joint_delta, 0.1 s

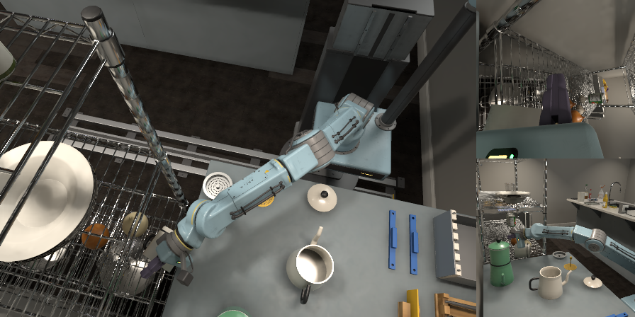R joints 24 56 -31 45 -120 -16 -101, 763 -492 143, 76 -58 -30, 4 -41 91, 0. Torso joints 302. Camera 799 -265 918, -44 -10 -89, -23 97 0

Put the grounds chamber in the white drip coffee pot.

R488451511585513519495513
